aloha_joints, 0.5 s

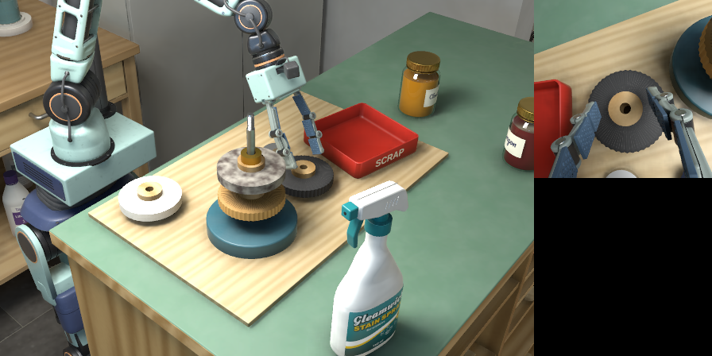R joints -37 10 -14 104 -19 41 -139, 561 160 90, 50 -6 -86, -10 -99 0, 65. Torso joints 450. Base. Camera 1220 -732 842, -52 62 -59, 76 65 0
[-0.640, 0.172, -0.244, 1.815, -0.324, 0.720, -2.434, 0.47, 0.450, 0.000, 0.000, 0.000]

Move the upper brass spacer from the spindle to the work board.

[-0.608, 0.118, -0.241, 1.571, -0.300, 1.025, -2.460, 0.38, 0.450, 0.000, 0.000, 0.000]
